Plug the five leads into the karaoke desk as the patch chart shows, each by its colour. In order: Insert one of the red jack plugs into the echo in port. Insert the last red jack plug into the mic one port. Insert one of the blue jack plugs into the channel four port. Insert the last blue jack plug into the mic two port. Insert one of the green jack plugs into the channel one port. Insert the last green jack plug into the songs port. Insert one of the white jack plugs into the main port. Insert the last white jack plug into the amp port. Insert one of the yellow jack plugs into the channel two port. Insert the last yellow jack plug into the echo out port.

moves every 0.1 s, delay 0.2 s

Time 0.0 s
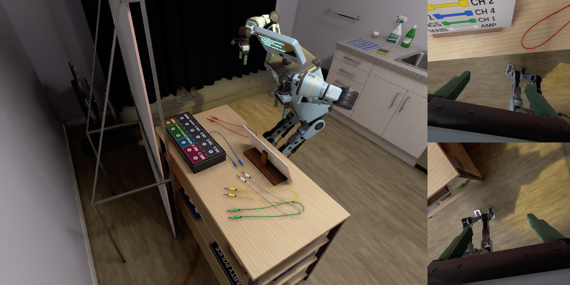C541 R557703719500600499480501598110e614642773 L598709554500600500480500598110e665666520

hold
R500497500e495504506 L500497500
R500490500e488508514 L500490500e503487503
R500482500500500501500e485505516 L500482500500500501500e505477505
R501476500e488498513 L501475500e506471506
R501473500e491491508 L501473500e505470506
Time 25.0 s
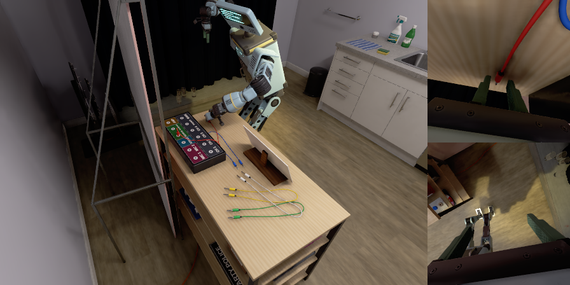C541 R485683777500600499477501597110e531633840 L491766615470576557411500454033e568678575

L500505500
L500505500
L500506500
L500500500
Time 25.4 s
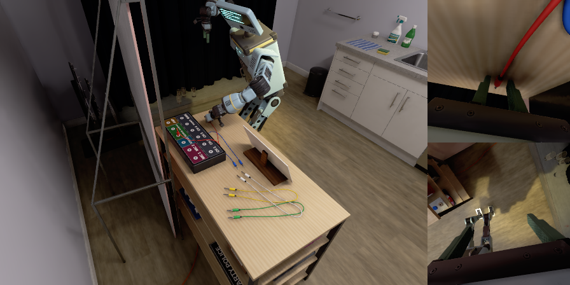C541 R485683777500600499477501597110e531633840 L491768615470576557411499454033e567679576

hold
hold
hold
hold
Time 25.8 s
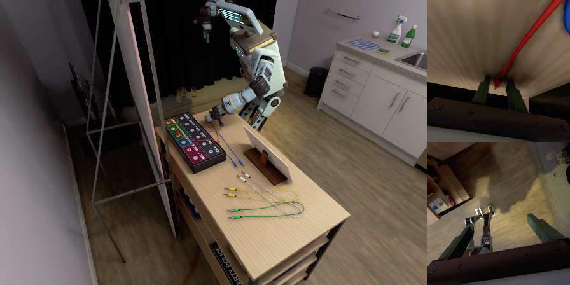C541 R485683777500600499477501597110e531633840 L491768615470576557411500454033e567679576

hold
L500500500500500500467
hold
hold
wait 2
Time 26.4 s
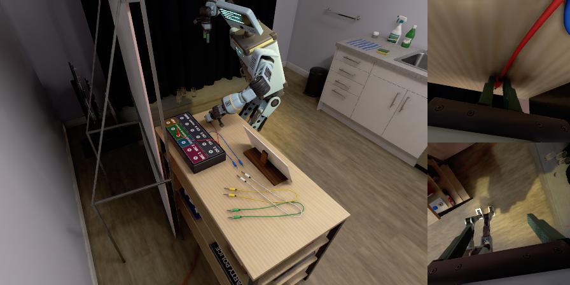C541 R485683777500600499477501597110e531633840 L491768615470576557411500454013e567679576

hold
L500494499
L500487497499501499500
L500477493496502498500
L499468489494504497500
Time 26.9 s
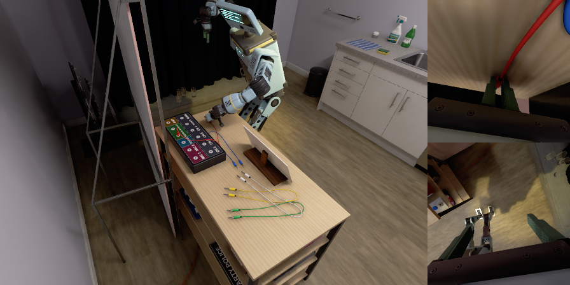C541 R485683777500600499477501597110e531633840 L491767615470576557411499454012e568679575

L498462481491507496500
L497460473487510494500
L497461466485511493500
L496464462483512494500
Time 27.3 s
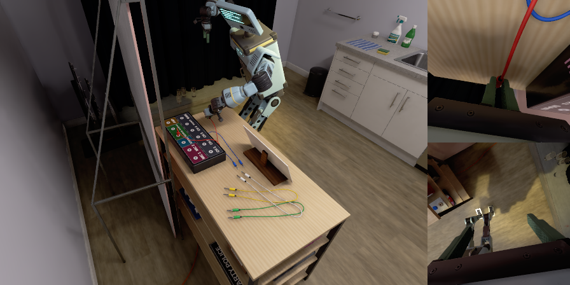C541 R485683777500600499477501597110e531633840 L491755610476582552409499459012e569670576

L496468457482513495500
L495470453482513495500
L494474450482512496500
L493477448481512497500
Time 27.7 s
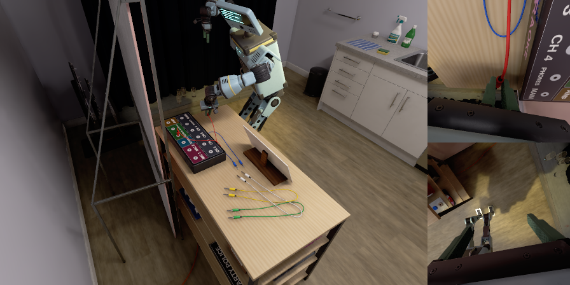C541 R485683777500600499477501597110e531633840 L489739594491594533403499476012e566659579

L492480447481513497500
L491483447481513498500
L491487446481513500500
L491488444481513501500
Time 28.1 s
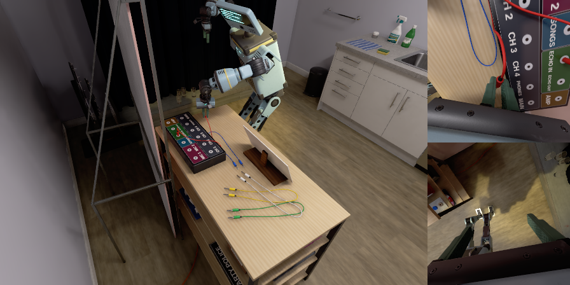C541 R485683777500600499477501597110e531633840 L487729572499600507400499494012e559653584

L491490443480513501500
L490493444480513502500
L489497444480514504500
L489500444480515505500
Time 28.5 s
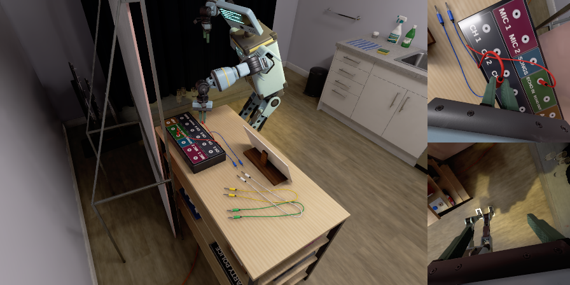C541 R485683777500600499477501597110e532633840 L483723548497598480401500513012e555653586

L489504445479515506500
L488508449479515507500
L488515455480515508500
L489521461482514509500
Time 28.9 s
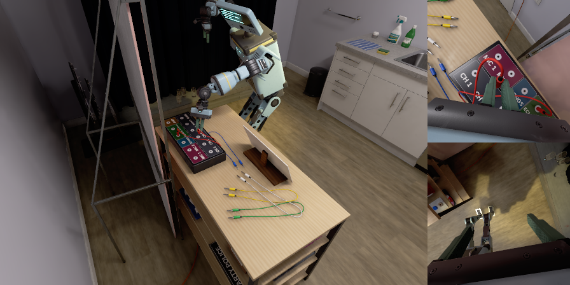C541 R485683777500600499477501597110e531633840 L478723524484587454405500533012e553657585

L492526471486512508500
L494528480490509507500
L496523489494506504500
L498517496497503502500
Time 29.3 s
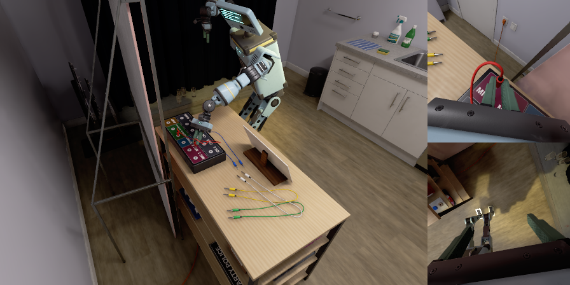C541 R485683777500600499477501597110e531633840 L474731507465570438413501550012e553666583

L499508499
hold
hold
L501503501
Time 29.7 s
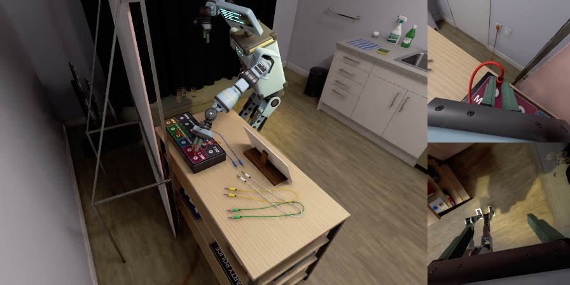C541 R485683777500600499477501597110e532633840 L473738503459564435416500554012e551671583

L502505503
L502508503
L502509503
L501509502
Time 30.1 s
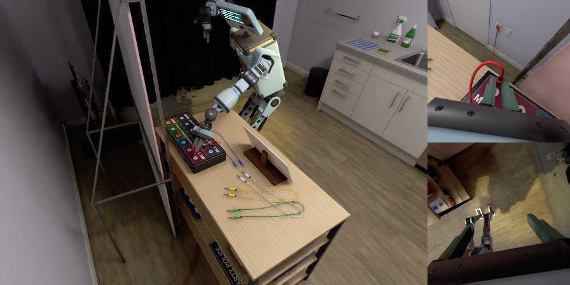C541 R485683777500600499477501597110e531633840 L473739504459564435416500554012e551671583

L500507501
L500506500
L500505500
L500506500
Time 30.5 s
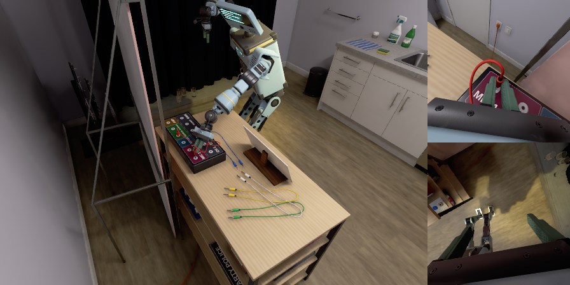C541 R485683777500600499477501597110e531633840 L474742505459564435416500554012e550672583

L500504500
hold
hold
L500502500
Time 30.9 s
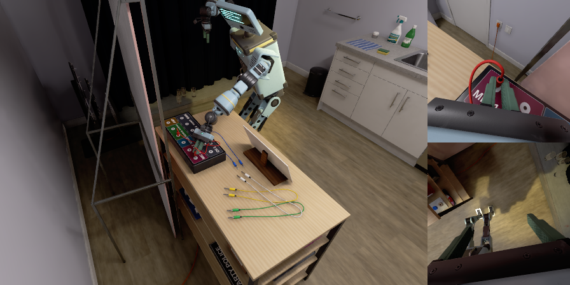C541 R485683777500600499477501597110e531633840 L474744505459564435416500554012e550674583

L500504500
L500507501
L500509501
L500511501
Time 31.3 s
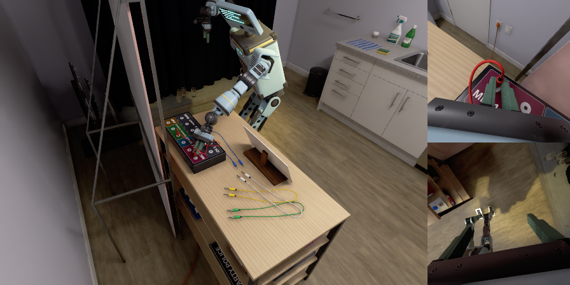C541 R485683777500600499477501597110e531633840 L474745504459564435416500554012e549674583

L500511501
L500511501
L500514501
L500516501502501499500
